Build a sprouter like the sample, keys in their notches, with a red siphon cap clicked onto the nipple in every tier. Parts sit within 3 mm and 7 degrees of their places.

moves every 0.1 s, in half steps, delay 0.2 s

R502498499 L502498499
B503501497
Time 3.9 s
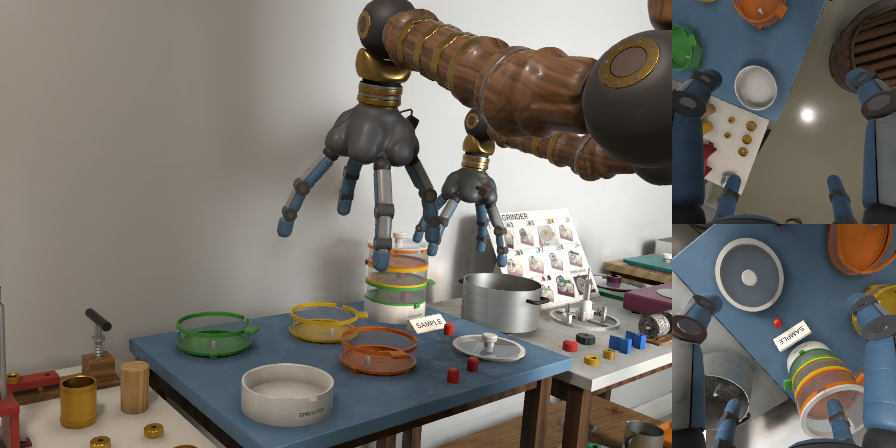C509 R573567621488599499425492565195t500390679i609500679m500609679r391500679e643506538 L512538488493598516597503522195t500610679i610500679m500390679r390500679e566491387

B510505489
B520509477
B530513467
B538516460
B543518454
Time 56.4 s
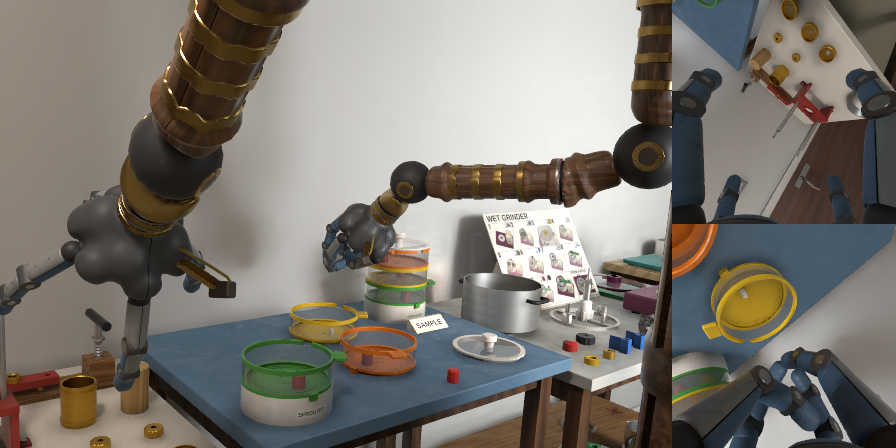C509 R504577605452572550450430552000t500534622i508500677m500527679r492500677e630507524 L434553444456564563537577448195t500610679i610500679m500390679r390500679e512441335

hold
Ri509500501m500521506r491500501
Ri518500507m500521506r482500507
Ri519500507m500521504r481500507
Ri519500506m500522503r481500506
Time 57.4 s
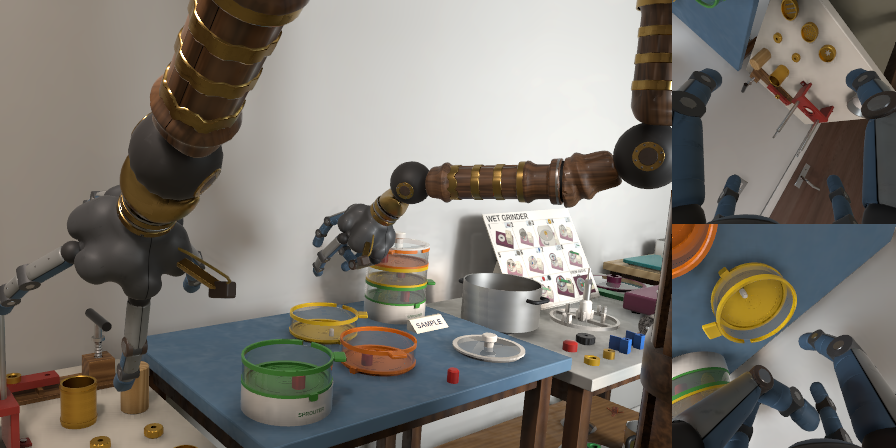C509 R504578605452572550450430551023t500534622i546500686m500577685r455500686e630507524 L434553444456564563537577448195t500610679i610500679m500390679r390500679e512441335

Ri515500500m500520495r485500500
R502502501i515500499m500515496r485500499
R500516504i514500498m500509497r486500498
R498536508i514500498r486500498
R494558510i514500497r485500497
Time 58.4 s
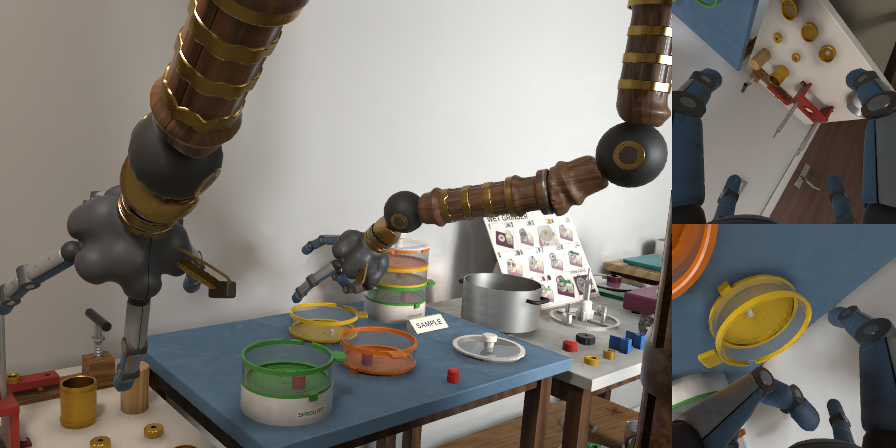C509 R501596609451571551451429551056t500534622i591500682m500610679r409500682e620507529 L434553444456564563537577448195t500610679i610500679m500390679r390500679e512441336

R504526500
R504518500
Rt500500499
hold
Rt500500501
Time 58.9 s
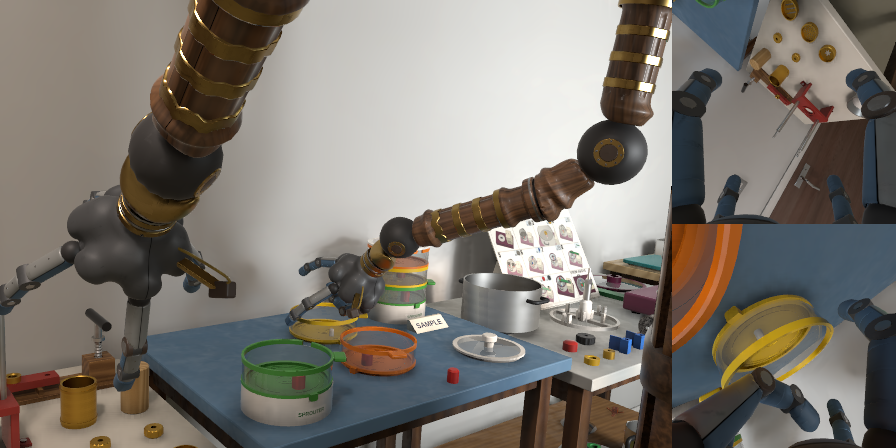C509 R500605609451571551451429551056t500534621i600500679m500610679r401500679e617507531 L434553444456564563537577448195t500610679i610500679m500390679r390500679e512441335

hold
Ri491500500r509500500
Ri479500503r521500503
Ri479500503r521500503
Rt500500499i483500501r518500501
Ri484500500r516500500
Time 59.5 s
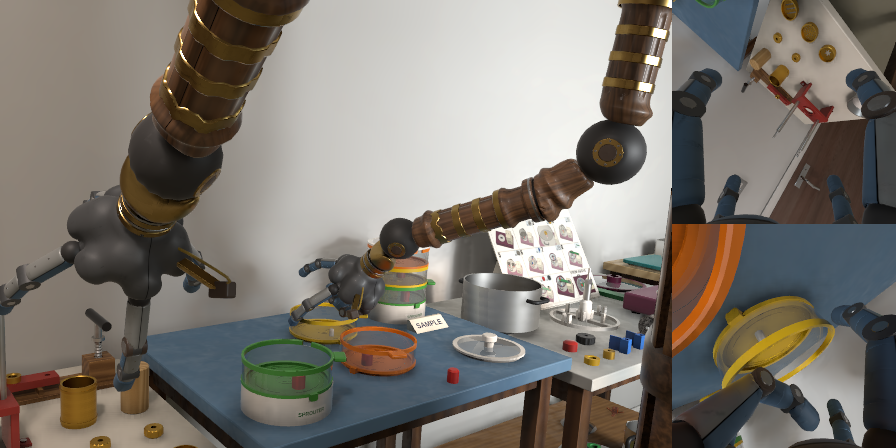C509 R500605609451571551451429551056t500534622i585500681m500610679r416500681e617507531 L434553444456564563537577448195t500610679i610500679m500390679r390500679e512441335

Ri481500500r518500500
hold
hold
Rt500500501
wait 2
R503472499
R503442499
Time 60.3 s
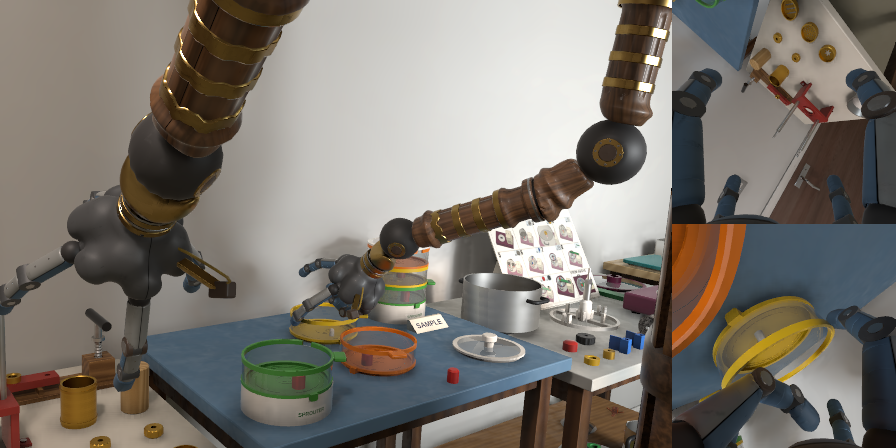C509 R500605609451571551451429551056t500534622i584500681m500610679r416500681e617507531 L434553444456564563537577448195t500610679i610500679m500390679r390500679e512441335

R502408501
R500388496500494500500
R498400468500476500500
R495428441502458501500
R493462426502448501500
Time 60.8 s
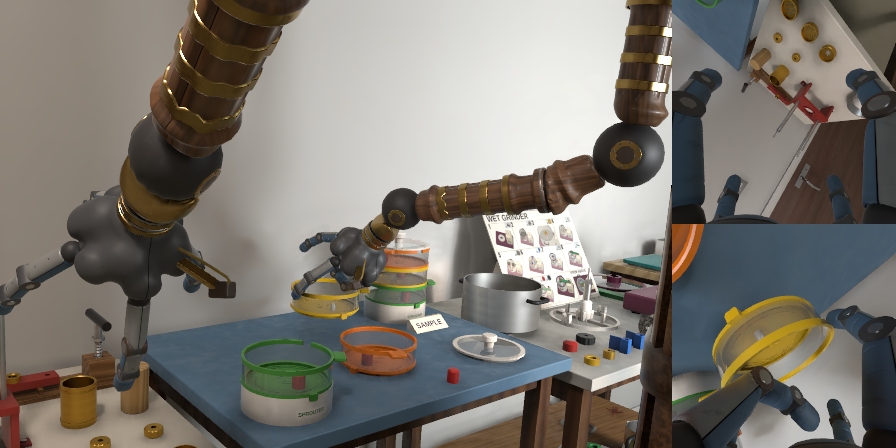C509 R500584608449571548449430549056t500534622i584499681m500610679r416500681e627507526 L434553444456564563537577448195t500610679i610500679m500390679r390500679e513441335

R489486421500442500500
R488496418499440502500
R489496417499440502500
R490498415499438502500
R486498413499434502500
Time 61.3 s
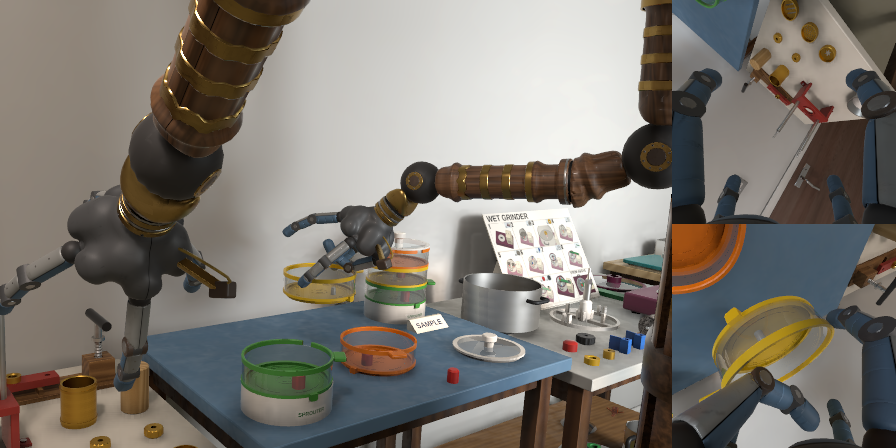C509 R497577586432571518431430518056t500534622i584499681m500610679r416500681e634507524 L434553444456564563537577448195t500610679i610500679m500390679r390500679e512441336

R486498410499434502500
R487498408500434500500
R486498410500436500500
R484498409498436499500
R483498411498434499500
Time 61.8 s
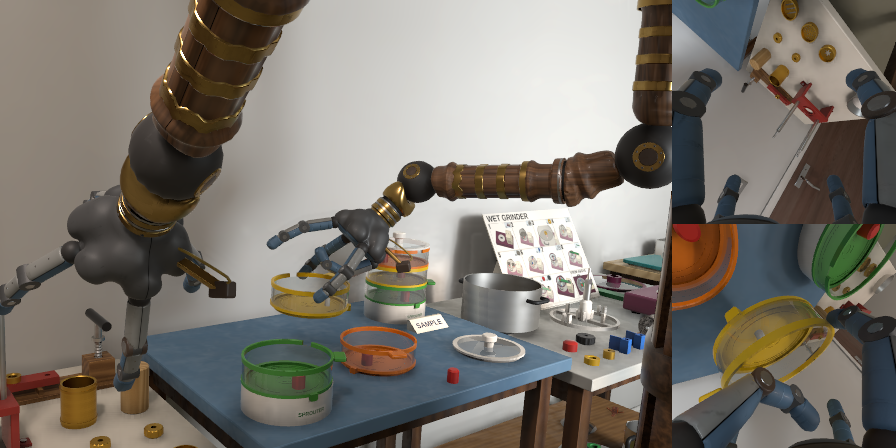C509 R492577558435571473435430471056t500534622i584499681m500610679r416500681e628507528 L434553444456564563537577448195t500610679i610500679m500390679r390500679e512441336

R483498411498434499500
R482498408498434499500
R482498408498434499500
R485502412498438499500
R486506417498442499500e404478508
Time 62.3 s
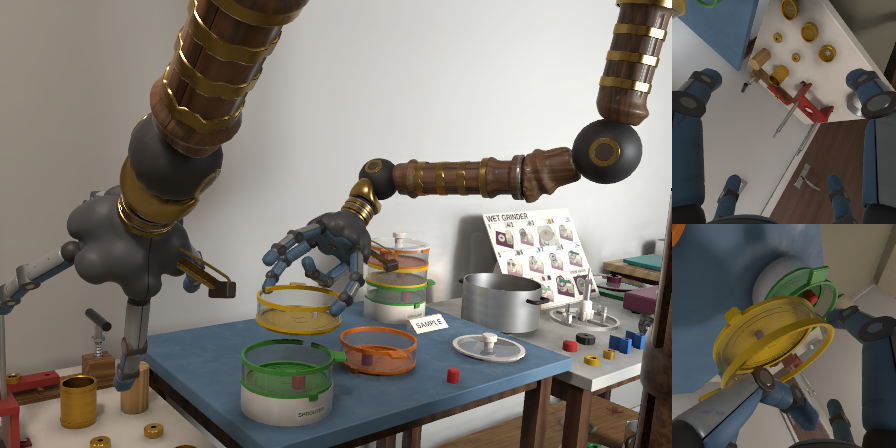C509 R488577532462571440463429440056t500534622i584499681m500610679r416500681e608505533 L434553444456564563537577448195t500610679i610500679m500390679r390500679e512441335

R489508436500456500500
R493508456501470498500
R500506481501484498500
hold
hold
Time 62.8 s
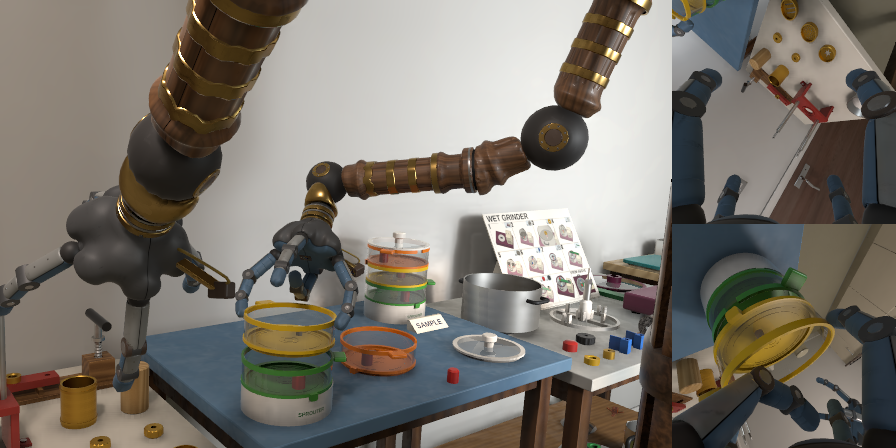C509 R486579517486571431486429431056t500534622i584499681m500610679r416500681e591501534 L434553444456564563537577448195t500610679i610500679m500390679r390500679e513441335

hold
R501502498503502499500
R502506497504504500500
R502510497
R503512499
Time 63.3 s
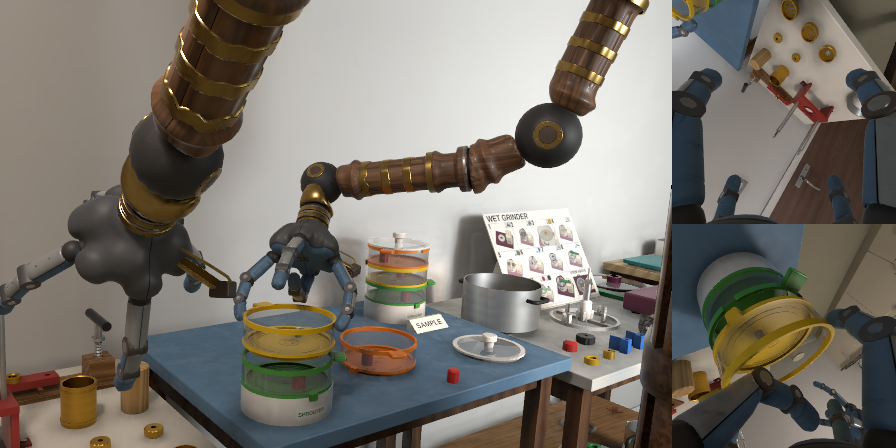C509 R486580516486572432486430430056t500534622i584499681m500610679r416500681e592501534 L434553444456564563537577448195t500610679i610500679m500390679r390500679e513441335

R503510499
R503510502
R503508502
R502506501
R503504499
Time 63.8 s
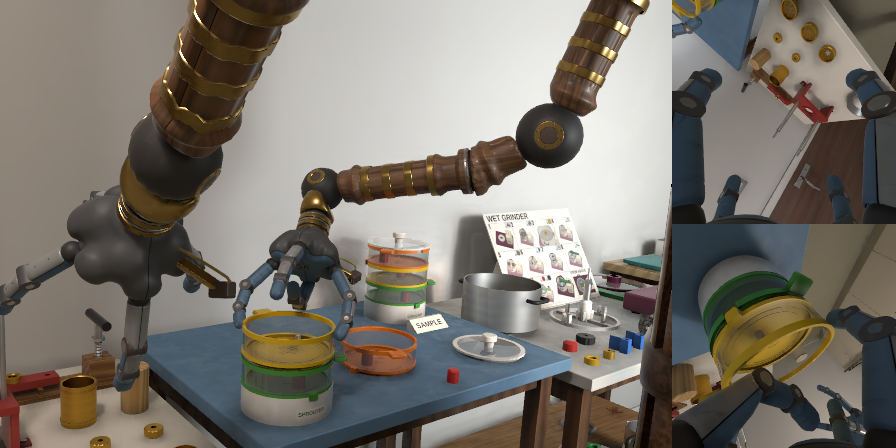C509 R486583516486572432485431429056t500534622i584499681m500610679r416500681e591501534 L434553444456564563537577448195t500610679i610500679m500390679r390500679e513441335

R503504499
hold
hold
Ri510500500r490500500
Rt500500499i512500499r488500499
Ri515500498r485500498
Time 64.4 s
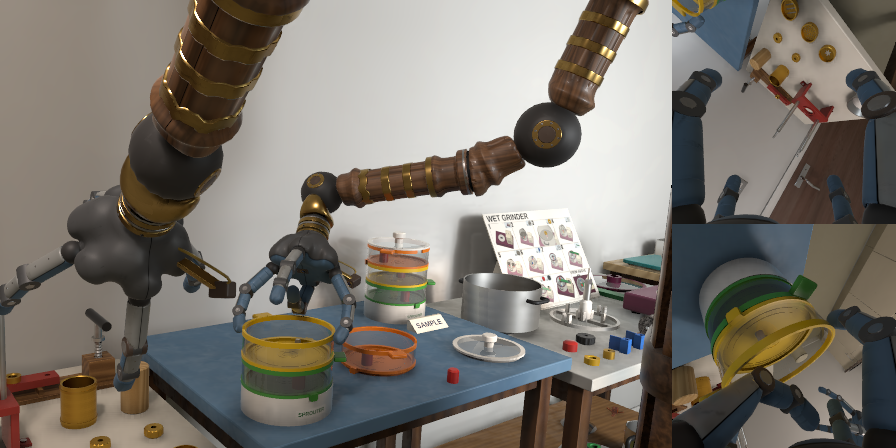C509 R486585516486572432485431429056t500534622i584501681m500610679r416500681e591501534 L434553444456564563537577448195t500610679i610500679m500390679r390500679e513441335

Ri513500498r487500498
Rt500500501i506500499r494500499
Ri501500499
Rr501500499
Rr501500500
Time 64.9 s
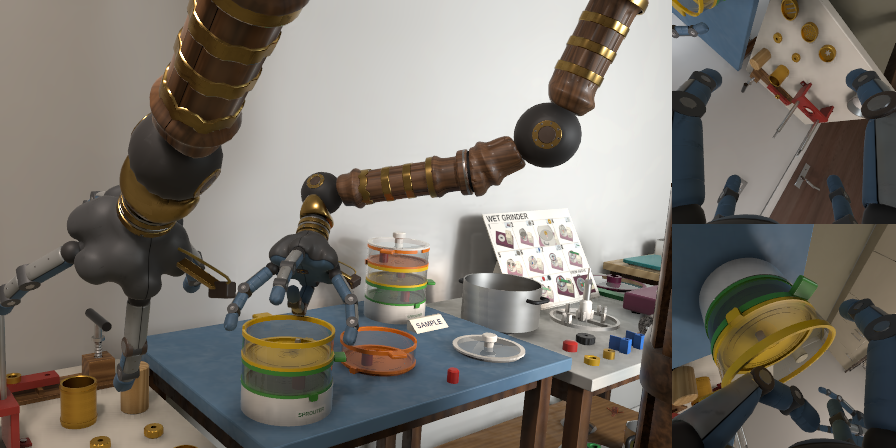C509 R486585516485572432485431429056t500534622i600501679m500610679r400500679e591501534 L434553444456564563537577448195t500610679i610500679m500390679r390500679e513441335

Rt500500499
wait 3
R508472502501502498500
R518450506505506499500
R542452516514514496500
R567466524523522493500t500500499
R585476529527528490500
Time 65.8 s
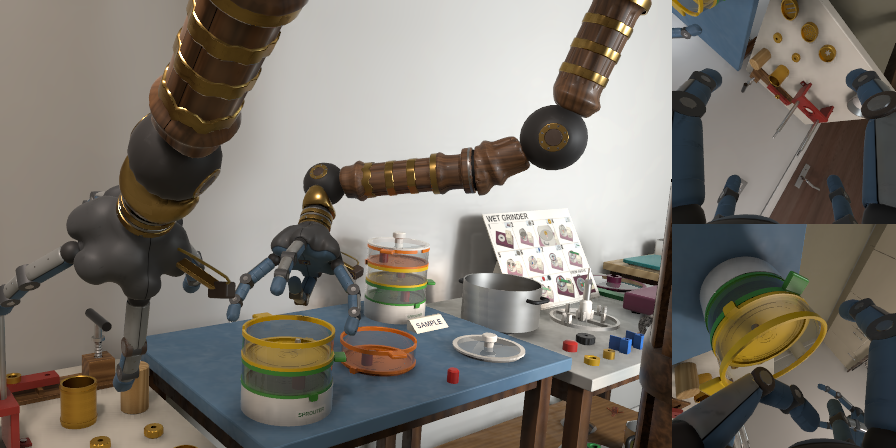C509 R488578517484575436482434427056t500534621i600501679m500610679r400500679e600504532 L434553444456564563537577448195t500610679i610500679m500390679r390500679e513441335

R600488536531534486500t500500501
R613502541536540482500
R615512545538542478500
R612520546536542475500
R612528543533540471500
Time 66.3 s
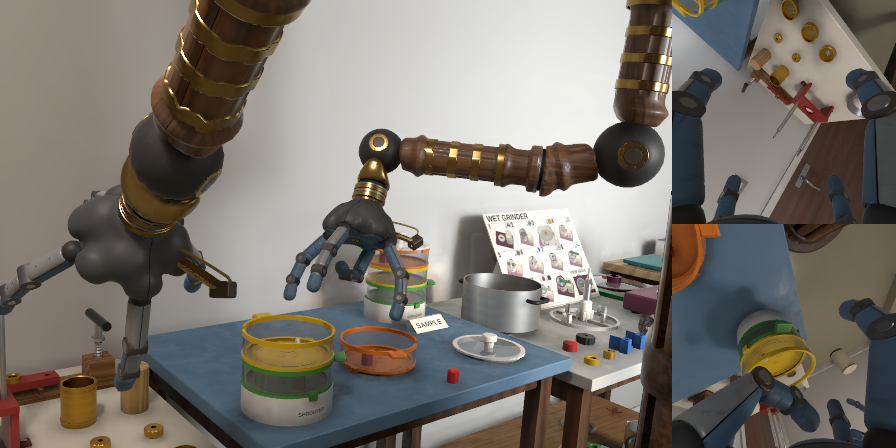C509 R513575528479592467451461422056t500534622i600501679m500610679r400500679e632507526 L435553444456564563537577448195t500610679i610500679m500390679r390500679e512441335

R611532545533540468500t500500498
R611532545529542466500
R608534545525540466500t500499500
R602536544523538465500t500500501
R587532538518532469500
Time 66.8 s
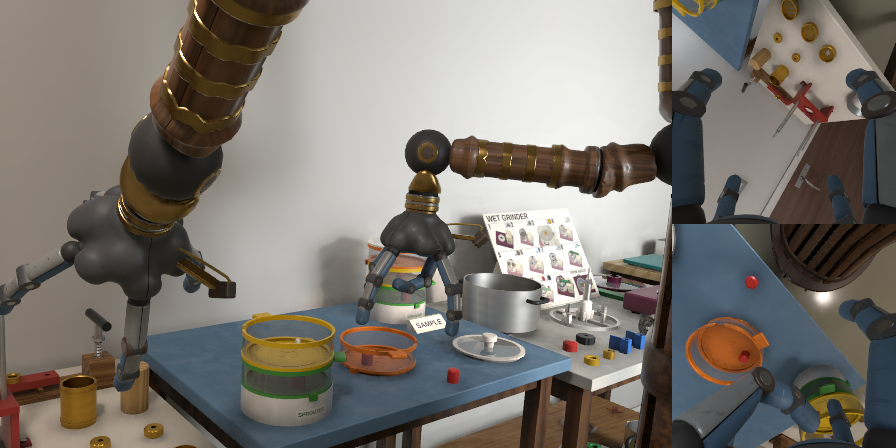C509 R543583541500600500418499443056t500534620i600501679m500610679r400500679e647505523 L434553444456564563537577448195t500610679i610500679m500390679r390500679e512441336

R564524526512522477500
R539516516506514485500
R519508507t500500499
R506502501502502497500
Rt500500501
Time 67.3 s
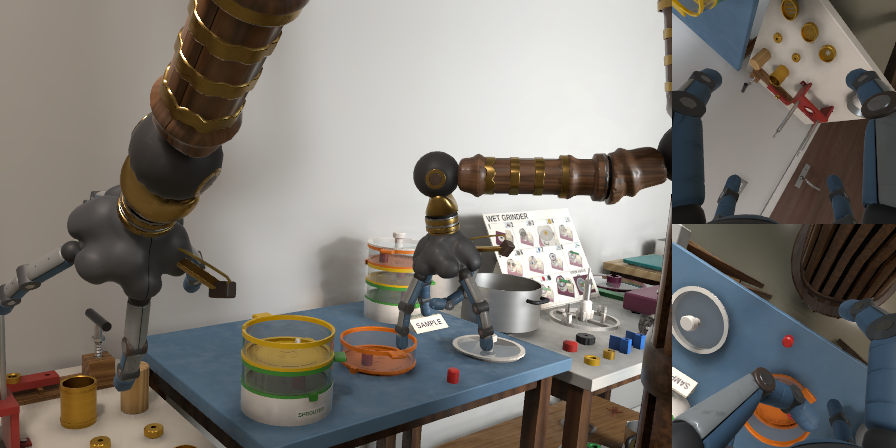C509 R561590549521597509410523464056t500534621i600501679m500610679r400500679e647505523 L434553444456564563537577448195t500610679i610500679m500390679r390500679e512441336

hold
Ri487499501m500495500r511500501
Ri478499503m500478506r522500503
Ri478500503m500478506r522500503
Rt500500498i480500501m500478504r522500501
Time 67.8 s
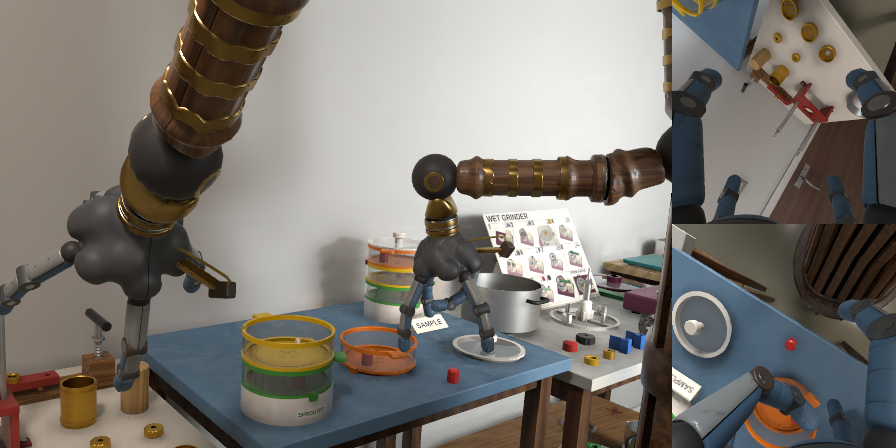C509 R561590549522597509410524464052t500534622i593500680m500606679r406500680e646505523 L434553444456564563537577448195t500610679i610500679m500390679r390500679e512441336

Ri481500500m500478502r520500500
Rt500499500i483500500m500478501r518500500
Rt500500501i485500501m500478500r516500500
Ri486500500m500478498r515500499
Ri486500500m500478497r515500499
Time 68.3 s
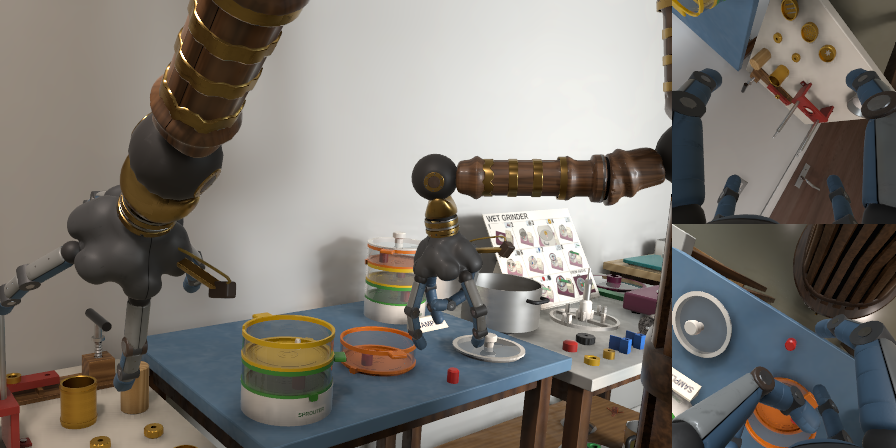C509 R561590549522597509410524464016t500534621i562500682m500569685r439500682e646505523 L434553444456564563537577448195t500610679i610500679m500390679r390500679e512441336

Ri485500499m500481497r514500499
Ri486500499m500484498r514500499
Ri485500498m500485498r514500498
Ri488500498m500486497r511500498
R503502502i492500498
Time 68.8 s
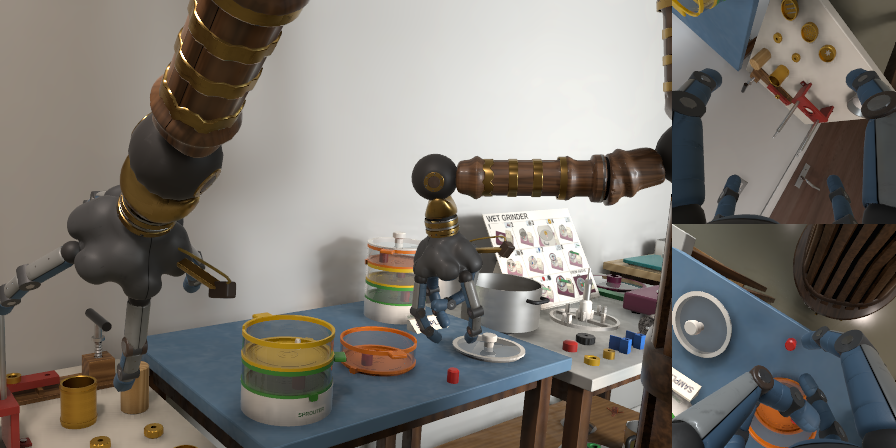C509 R561590549522597509410524464000t500535621i540500681m500539682r461500681e646505523 L434553444456564563537577448195t500610679i610500679m500390679r390500679e512441336

R503514502
R503530502
R502544501
R502552501
R504556500499498502500
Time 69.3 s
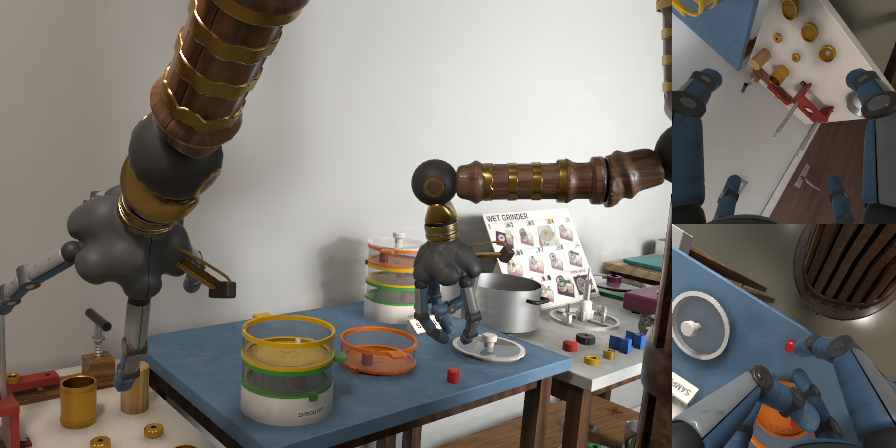C509 R561595549523597509410525464000t500534621i530500679m500528679r470500679e645506523 L434553444456564563537577448195t500610679i610500679m500390679r390500679e512441336

R504554500
R503546502
R502534501
R503524499
R503514499
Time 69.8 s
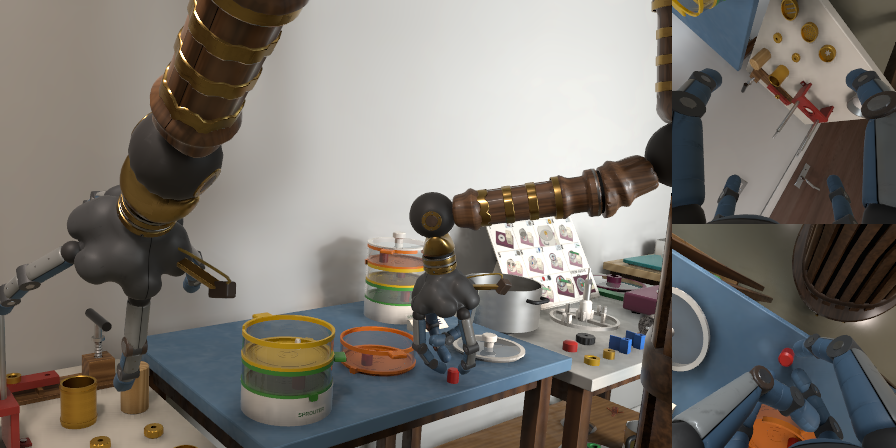C509 R561609549523597509410524463000t500534621i530500679m500528679r470500679e642506524 L434553444456564563537577448195t500610679i610500679m500390679r390500679e512441336

R502506501
hold
hold
hold
Ri491500500r509500500
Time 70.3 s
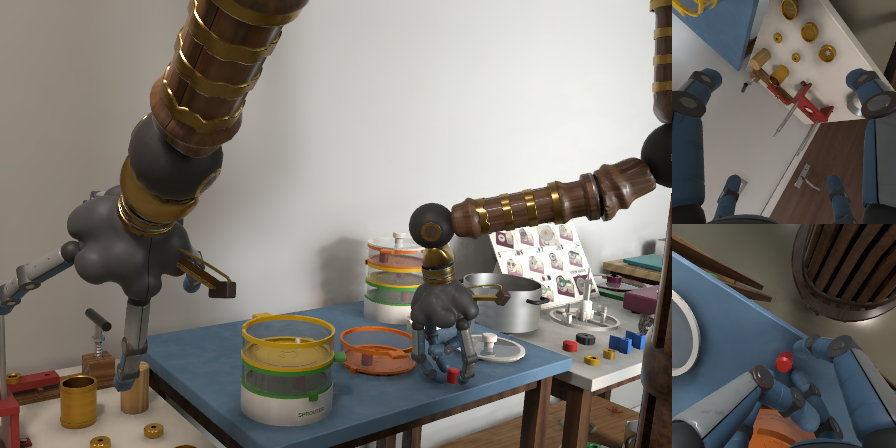C509 R561612549522597509410524463000t500535621i530500679m500528679r470500679e641506524 L434553444456564563537577448195t500610679i610500679m500390679r390500679e512441336

hold
Ri491500500r509500500
Ri491500500r509500500
Ri493500500
Ri494500499r506500499
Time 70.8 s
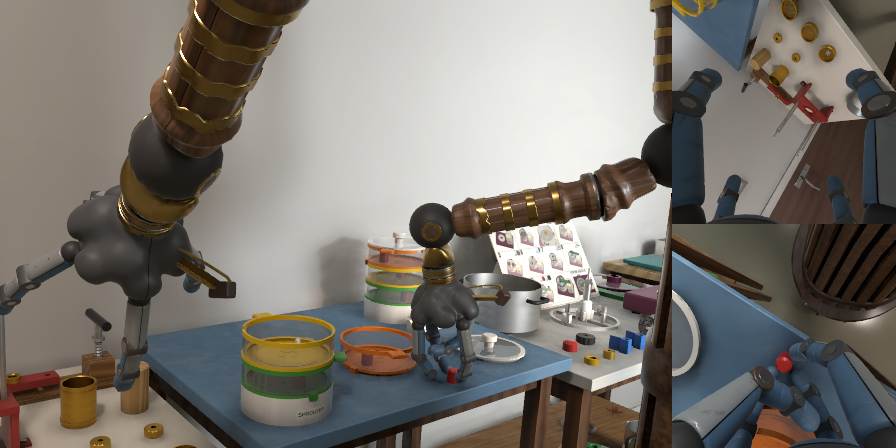C509 R561612549522597509410524463000t500535621i521500679m500528679r479500680e641506524 L434553444456564563537577448195t500610679i610500679m500390679r390500679e512441336

Ri491500497r510500496
Ri487500495r513500494
Ri484500493r517500492
Ri482500491r518500491
Ri482500490r519500489
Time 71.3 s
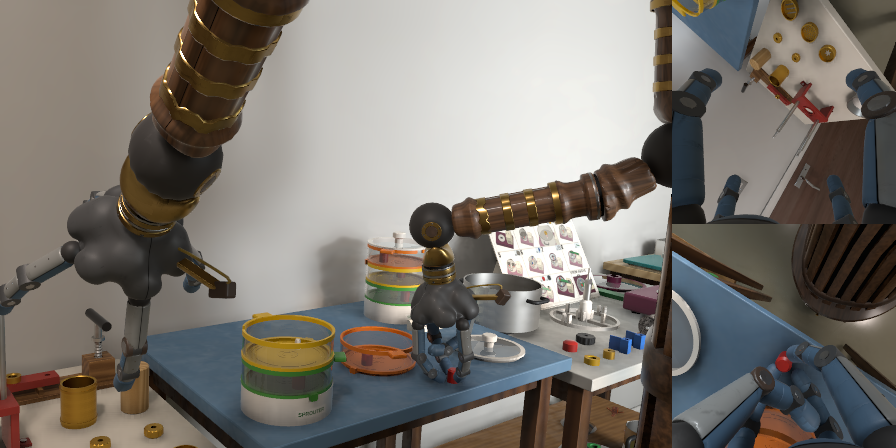C509 R561612549522597509410524463000t500535621i518500681m500528679r482500681e641506524 L434553444456564563537577448195t500610679i610500679m500390679r390500679e512441336

hold
R503496499
R499476497
R490454497500496500500
R466434487500490500500
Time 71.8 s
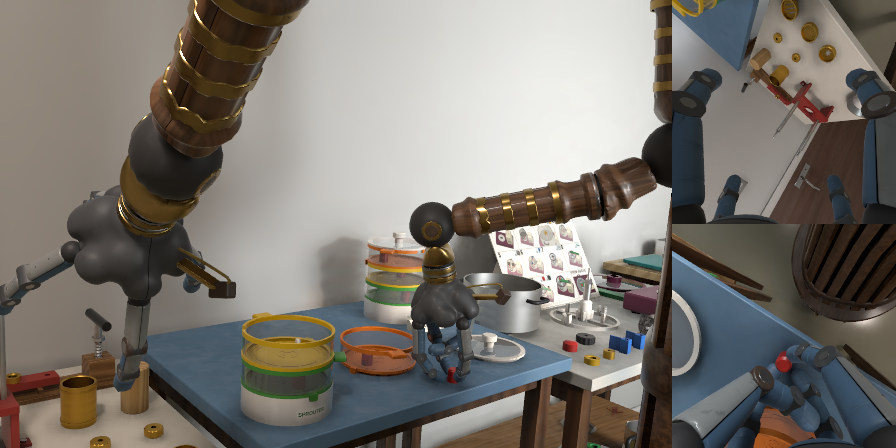C509 R561610549522597509410524463000t500534621i518500681m500528679r482499680e642506524 L434553444456564563537577448195t500610679i610500679m500390679r390500679e512441336

R442424477500482500500
R422430470500476500500
R413440467501474498500
R408442467501472498500
R409444465498472499500
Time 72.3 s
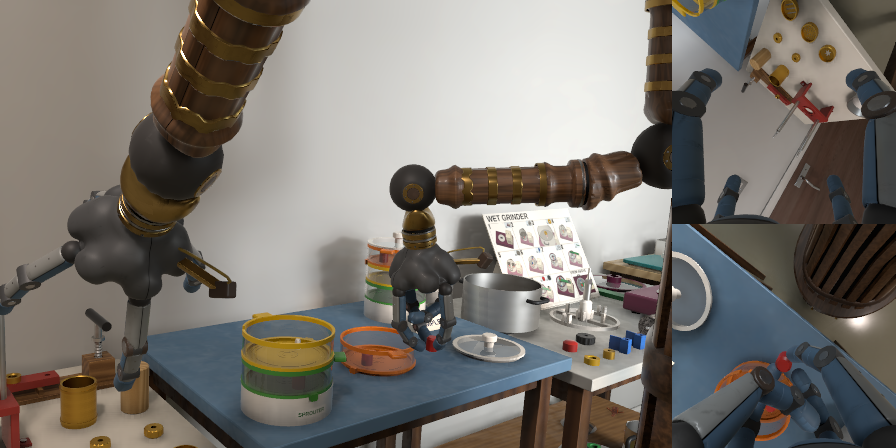C509 R544592543520597513418524448000t500535621i518500681m500528679r482499680e633507525 L434553444456564563537577448195t500610679i610500679m500390679r390500679e512441336

R412446464498472499500
R411444466500472500500
R411444466499472502500
R409450465499472502500
R406460463500470500500
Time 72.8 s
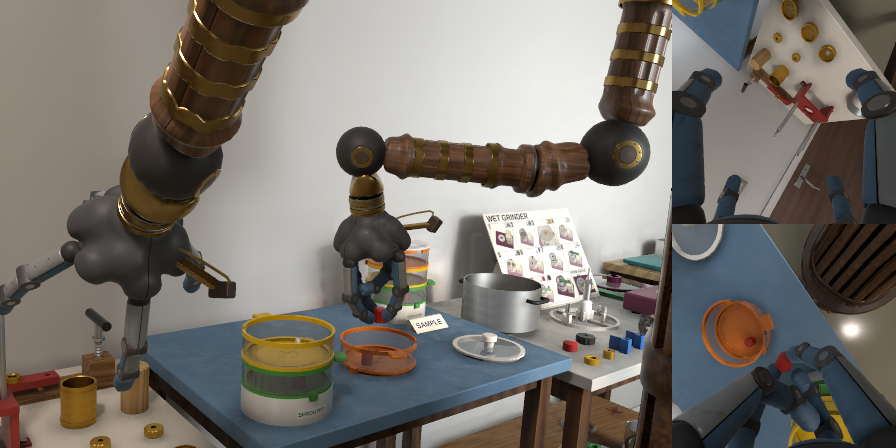C509 R519577533516597518435524428000t500534621i518500681m500528679r482499680e612506526 L434553444456564563537577448195t500610679i610500679m500390679r390500679e512441335

R404472462500470500500
R409492465499472502500
R421510469499474502500
R448520478499482502500
R474520489499490502500
